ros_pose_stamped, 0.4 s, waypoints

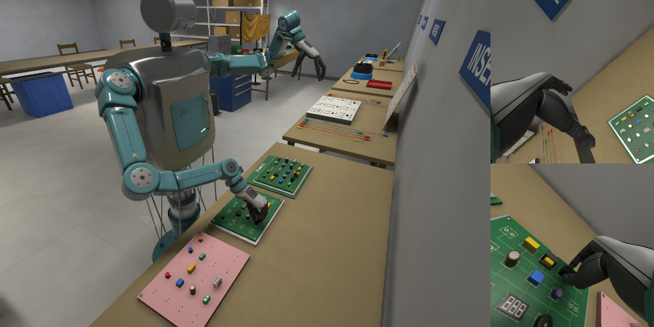R 485 -109 30, 8 1 -100, 100 -2 8, 2, tips 15 35 124, 16 59 125, 7 44 63. L 471 349 448, 0 0 -100, -100 0 0, 96, tips 15 12 123, 21 -106 124, 4 -106 125. Base. Camera 754 -714 682, -40 75 -53, 88 48 1
right_pose: {position: {x: 0.4847, y: -0.1094, z: 0.0301}, orientation: {x: 0.712, y: 0.701, z: 0.032, w: 0.023}}
right_gripper: {position: 0.0018}
right_thumb: {thumb_x: 0.0149, thumb_y: 0.0348, thumb_z: 0.1242}
right_index: {index_x: 0.0157, index_y: 0.0590, index_z: 0.1252}
right_middle: {middle_x: 0.0068, middle_y: 0.0443, middle_z: 0.0633}
left_pose: {position: {x: 0.4706, y: 0.3494, z: 0.4484}, orientation: {x: -0.707, y: 0.707, z: -0.001, w: 0.001}}
left_gripper: {position: 0.0960}
left_thumb: {thumb_x: 0.0152, thumb_y: 0.0120, thumb_z: 0.1231}
left_index: {index_x: 0.0212, index_y: -0.1057, index_z: 0.1242}
left_middle: {middle_x: 0.0041, middle_y: -0.1062, middle_z: 0.1253}
base: {forward: 0.0000, left: 0.0000, turn_left: 0.000}

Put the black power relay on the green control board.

right_pose: {position: {x: 0.4848, y: -0.1095, z: 0.0304}, orientation: {x: 0.712, y: 0.701, z: 0.032, w: 0.023}}
right_gripper: {position: 0.0065}
right_thumb: {thumb_x: 0.0148, thumb_y: 0.0312, thumb_z: 0.1243}
right_index: {index_x: 0.0152, index_y: 0.0627, index_z: 0.1254}
right_middle: {middle_x: 0.0067, middle_y: 0.0443, middle_z: 0.0631}
left_pose: {position: {x: 0.4706, y: 0.3494, z: 0.4485}, orientation: {x: -0.707, y: 0.707, z: -0.002, w: 0.002}}
base: {forward: -0.0001, left: -0.0003, turn_left: 0.000}
